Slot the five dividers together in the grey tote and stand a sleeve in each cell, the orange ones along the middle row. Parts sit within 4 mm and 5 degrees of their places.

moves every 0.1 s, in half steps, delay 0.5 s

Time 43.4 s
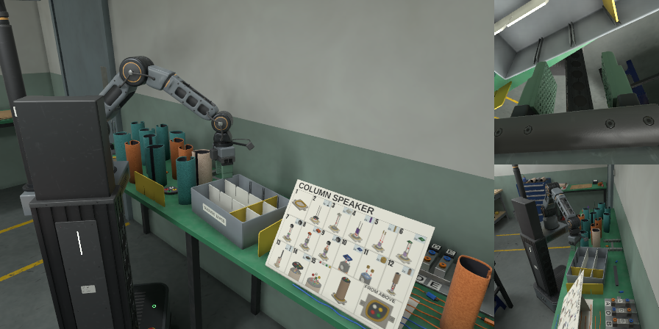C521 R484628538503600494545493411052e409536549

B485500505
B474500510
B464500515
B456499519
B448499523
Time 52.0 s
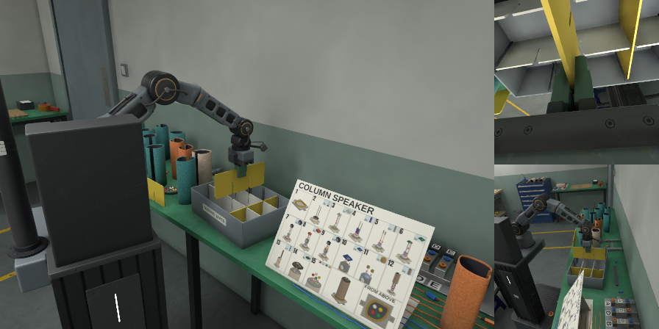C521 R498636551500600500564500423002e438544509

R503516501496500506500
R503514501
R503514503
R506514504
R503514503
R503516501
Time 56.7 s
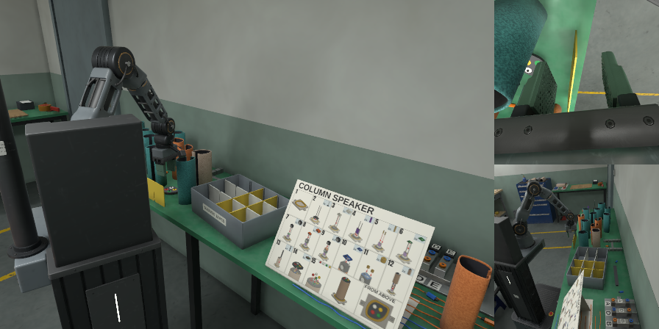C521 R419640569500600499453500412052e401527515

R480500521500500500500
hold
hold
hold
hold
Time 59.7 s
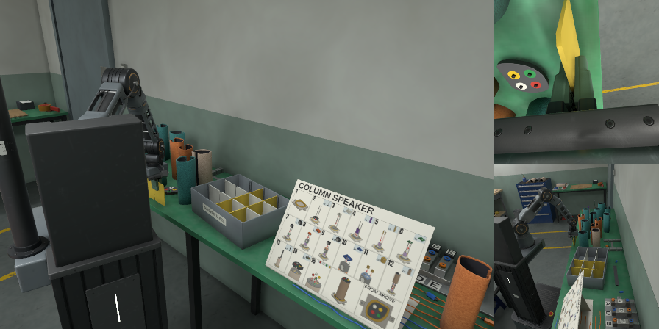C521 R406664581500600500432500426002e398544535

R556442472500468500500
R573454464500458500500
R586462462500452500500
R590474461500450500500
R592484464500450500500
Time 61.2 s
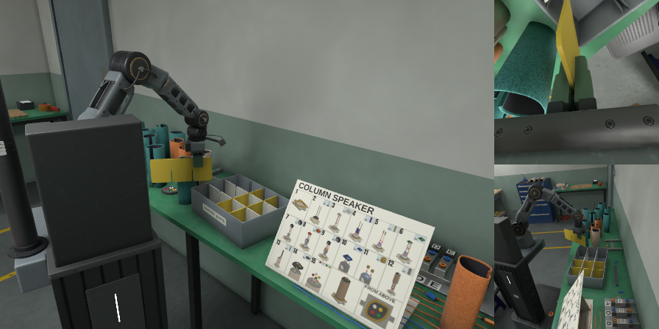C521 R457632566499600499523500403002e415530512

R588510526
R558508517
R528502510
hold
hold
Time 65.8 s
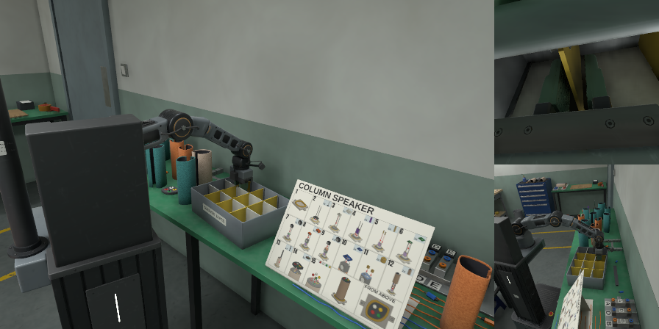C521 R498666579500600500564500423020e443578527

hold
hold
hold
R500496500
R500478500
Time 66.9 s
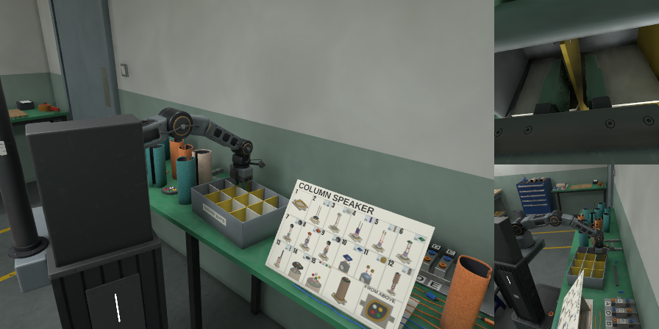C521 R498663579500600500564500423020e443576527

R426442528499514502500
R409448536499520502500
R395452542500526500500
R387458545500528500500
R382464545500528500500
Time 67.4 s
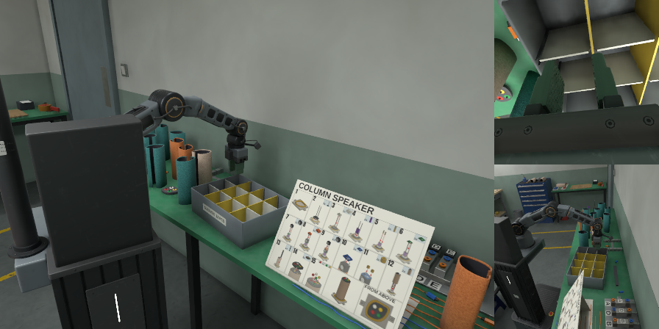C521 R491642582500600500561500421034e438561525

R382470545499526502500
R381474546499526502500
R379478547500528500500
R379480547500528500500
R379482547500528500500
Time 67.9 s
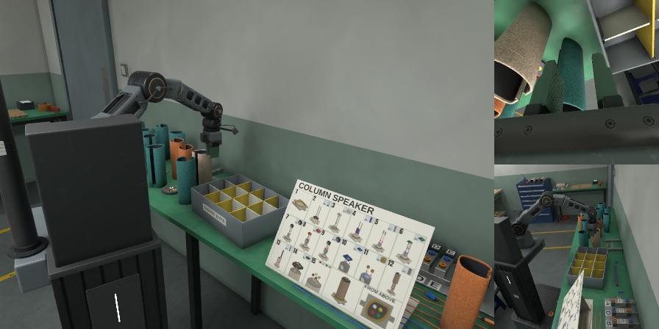C521 R463628592500600500542500409034e423546526

R379484547502528501500
R379486547501528503500
R380486546499526502500
R381486546500520500500
R385486544500514500500
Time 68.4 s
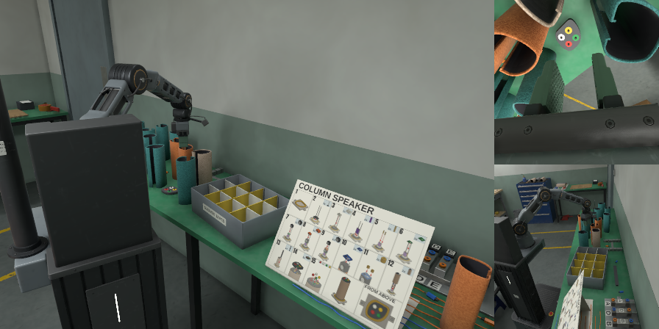C521 R430622605500600499517499401034e407541529

R412490535500508500500
R445494522502504501500
R475498510
hold
R500500500
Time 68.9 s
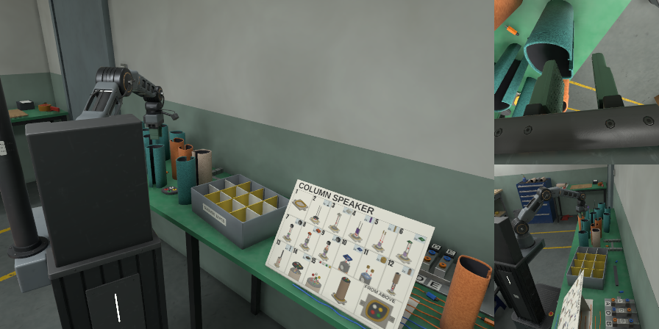C521 R396618618500600499494499400034e393544535

hold
hold
hold
R509514500
R516530499500502500500
R523554498499510502500
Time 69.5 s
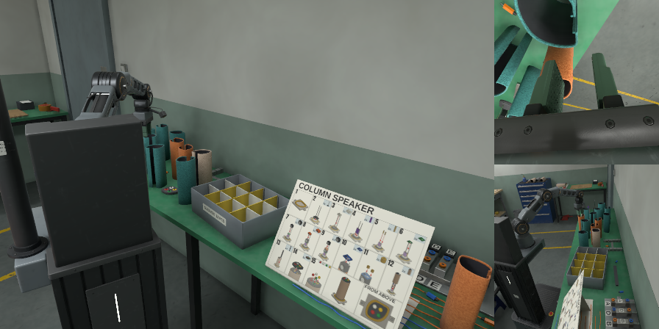C521 R386617622500600500492500400034e387548539

R528570498500516500500
R519574498500512500500
R507570499500506500466
R500556500
R500540500
R500520500
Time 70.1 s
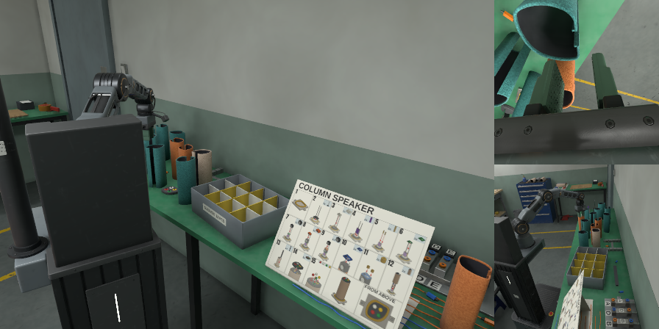C521 R389623621499600500488500401034e388550540

hold
hold
hold
hold
hold
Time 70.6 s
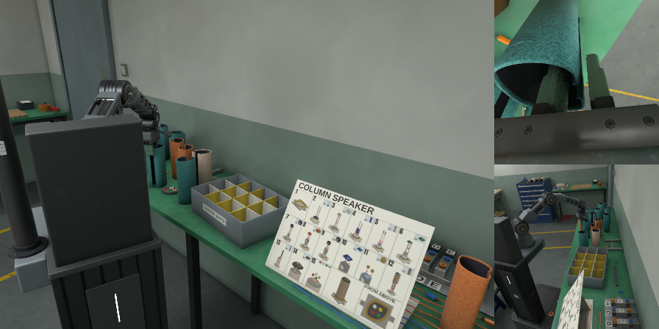C521 R391640621499600500482499402019e389556543

hold
hold
R500498500
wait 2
R500482500
R501462498
R504434495500494500500
R509414491500488500500
R518402486500478500500
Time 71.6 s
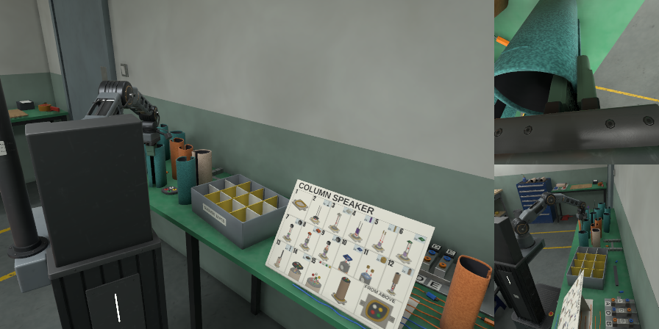C521 R391641621499600500482500402006e389556544

R528402480500466500500
R537408474500456500500
R545414468500448500500
R553422461500444500500
R561428457498440499500
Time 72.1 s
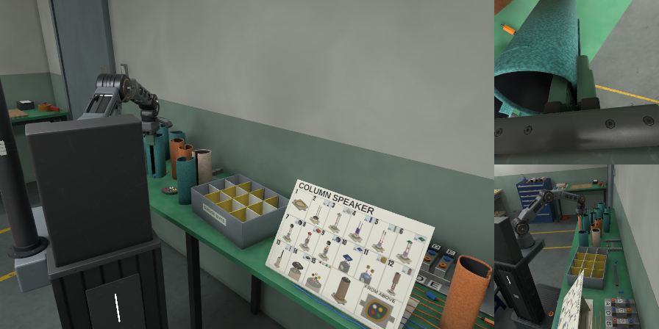C521 R393625620499600500489500401006e390550540

R571432450498436499500
R578436445500434500500
R582446442500432500500
R585456441500432500500
R589464441500430500500
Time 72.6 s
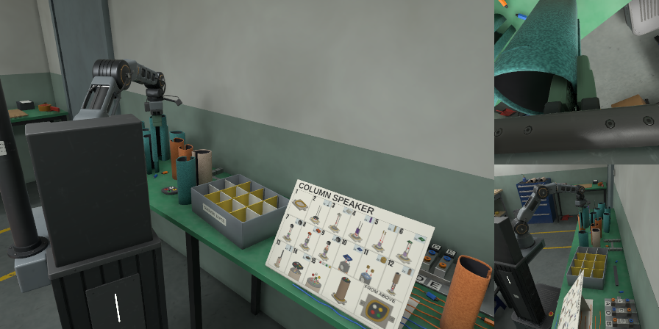C521 R405601611499600500536500407006e394537530

R593470439500428500500
R593476437501426498500
R591484438501426498500
R590492439500426500500
R585504441500428500500
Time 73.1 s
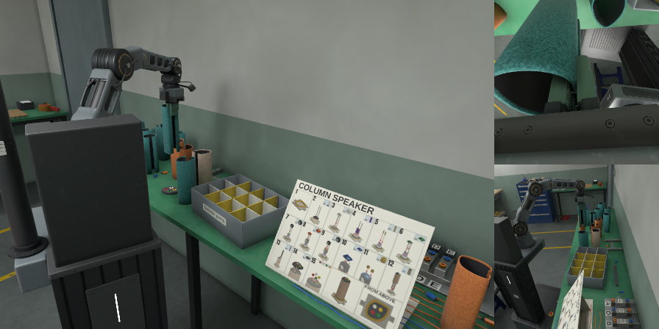C521 R427586596499600500584501446006e400528517

R575518448500434500500
R561528457501442498500
R551544465498452499500
R540556473498462499500
R528572480500470500500
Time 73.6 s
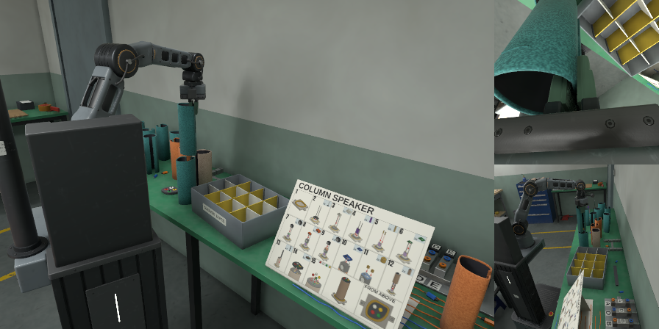C521 R453581579499600500599501513006e407525508

R515580487500478500500
R508568493500488500500
R504550497500494500500
R500526500
R497508501
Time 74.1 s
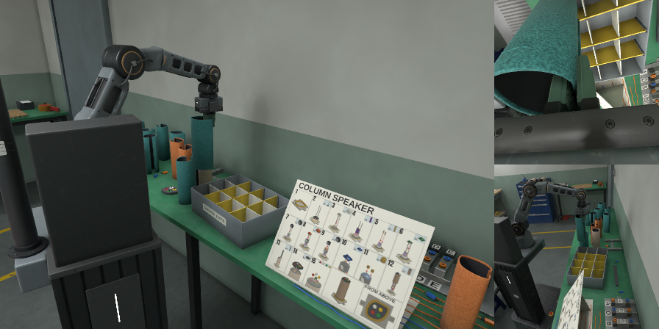C521 R467593569500600500582500557006e413525505

hold
hold
R500516500
R502534501
R501552503
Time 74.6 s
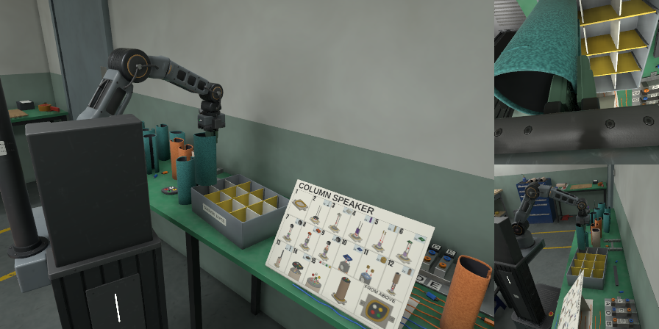C521 R469607567500600500577500564006e416528507

R500566500
R498588499
R500598500
R500588500
R500566500
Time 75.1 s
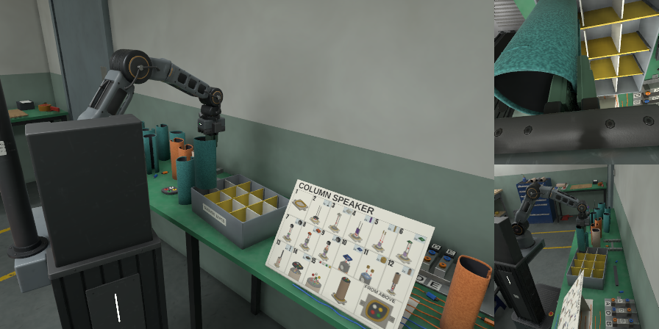C521 R469612567500600500577500564006e417529508

R498540499
R500520500500500500514
R500506500
hold
hold
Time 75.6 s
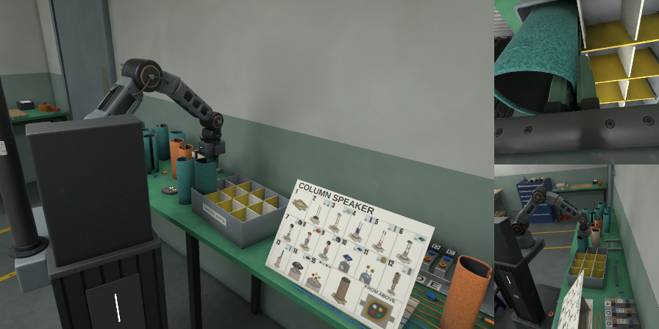C521 R469636567500600500577500564006e423536514

R500500500
hold
hold
hold
R500480500
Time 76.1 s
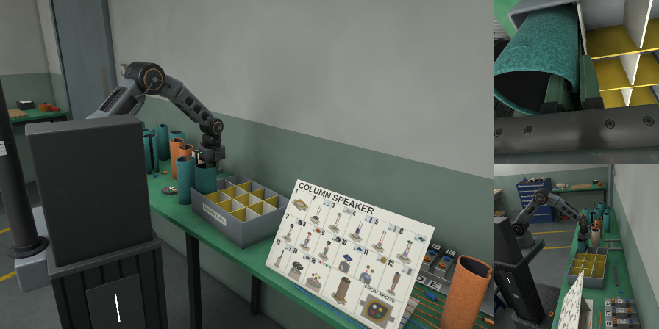C521 R469640567500600500577500564016e424538516

R500456500500500500514
R495432502500494500500
R488418505500484500500
R471432513500462500500
R454454522500442500500
R439472528500432500500
R431482531500430500500
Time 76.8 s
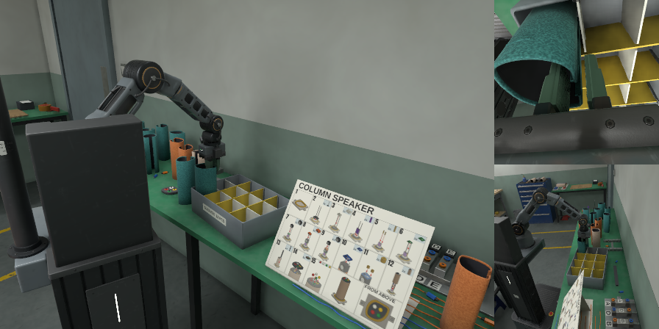C521 R469635567500600500577500564020e423536515

R431486531499432502500
R437488529499438502500
R446490523500458500500
R458494517500480500500
R479496510
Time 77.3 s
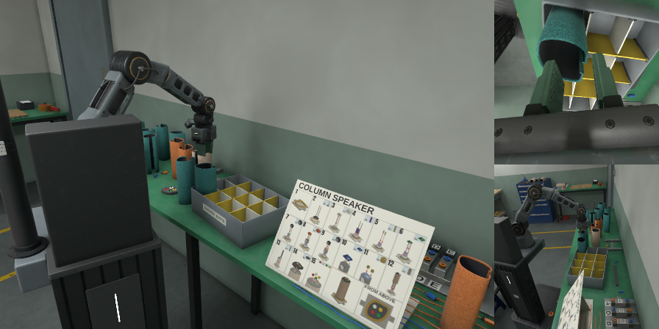C521 R459619572500600500545500589034e415529511

R496498505500498500500
hold
hold
hold
hold
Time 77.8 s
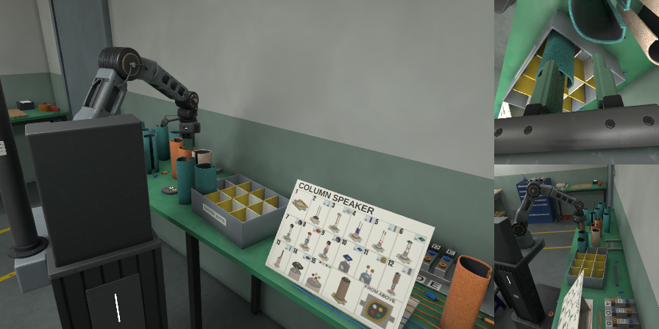C521 R443616579500600500500500600034e408527512

R501502498
hold
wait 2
R491514500
R482530500500498500500
R471554499502496501500
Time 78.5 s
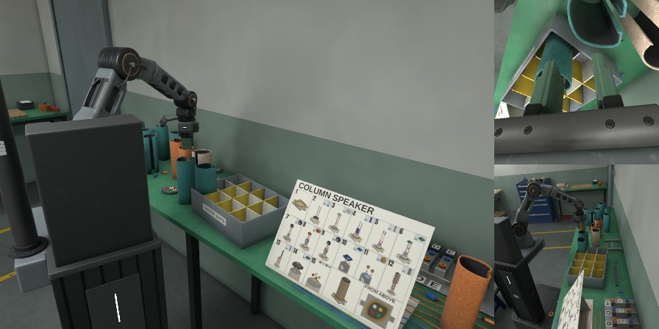C521 R443616579500600500499500600034e407527512

R465572498502494501500
R476574499
R491568500500498500466
R500556500
R500540500
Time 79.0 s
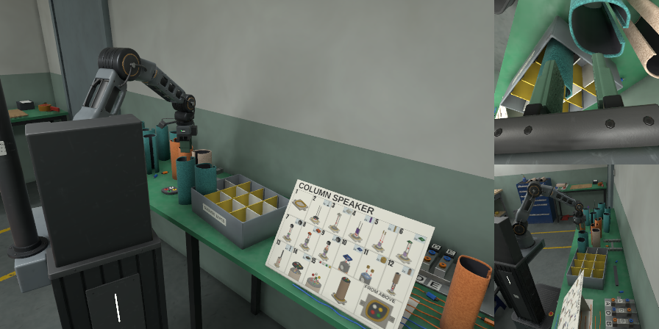C521 R440621579500600500498500600034e407528513

R500520500
hold
hold
hold
hold
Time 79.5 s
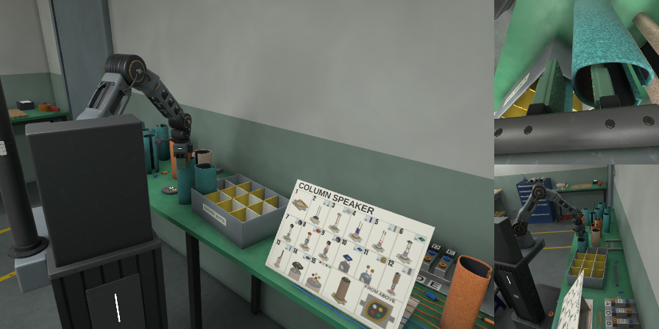C521 R436639579500600500496500600025e409533520

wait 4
R497498501
hold
R500498500
hold
R500496500
R500484500
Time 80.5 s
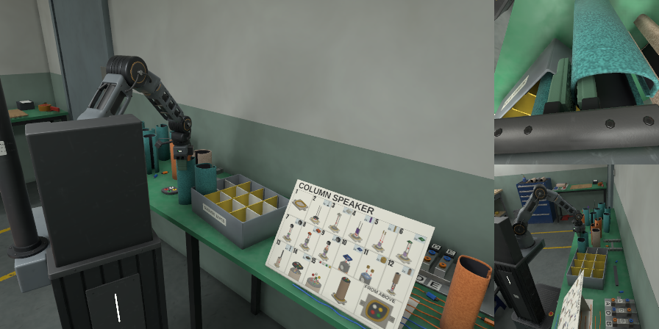C521 R436641579500600500496500600007e409534521

R500466500
R504438500
R509418500
R520412501
R531416500
R545424500
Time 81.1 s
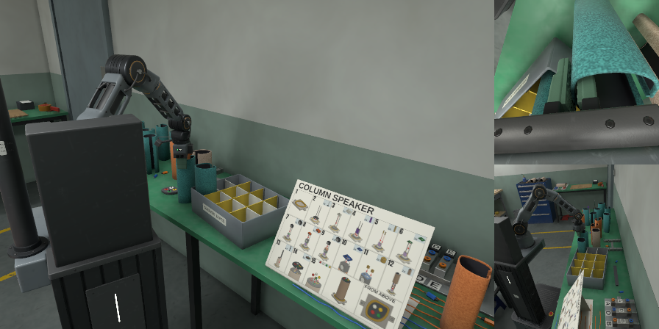C521 R436638579500600500496500600007e409533520

R555432501
R569444500500502500500
R581454498500504500500
R589466495500512500500
R595474493500522500500
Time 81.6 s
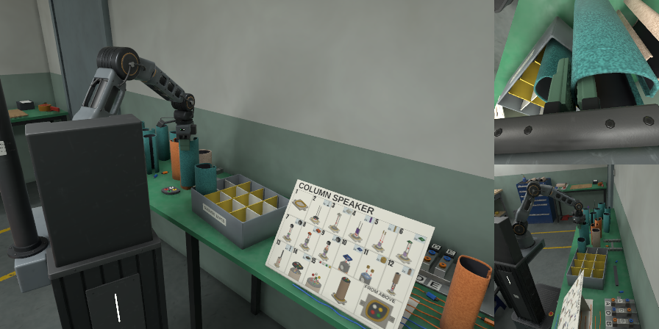C521 R441616579500600501496499600007e407527512

R597484490500532500500
R596494482501540498500
R595502475499542497500
R596504467498542499500
R595508460500542500500
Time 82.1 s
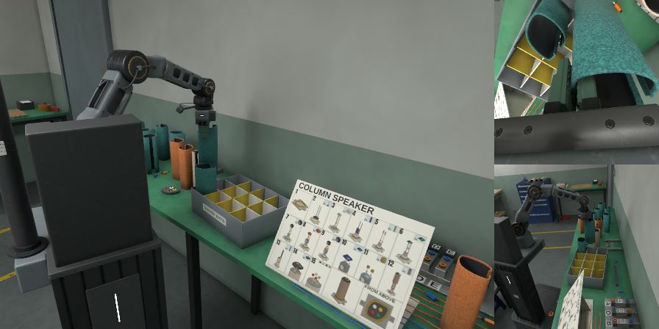C521 R463603578499600500502500600007e414529512

R590508453501542498500
R582506447501542498500
R579508439500538500500
R584508425500530500500
R584508414501520498500
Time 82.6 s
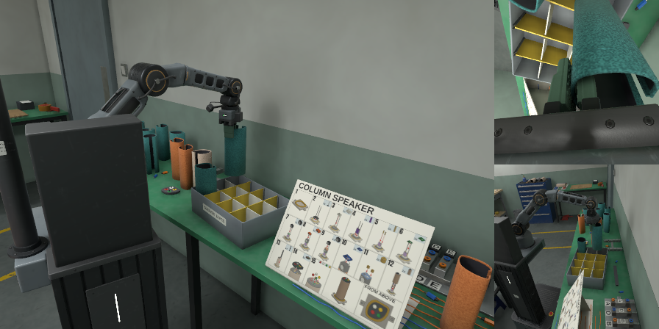C521 R490603572499600500539501592007e428539514

R581508408501510498500
R574508409
R557508430
R535506455
R517502479
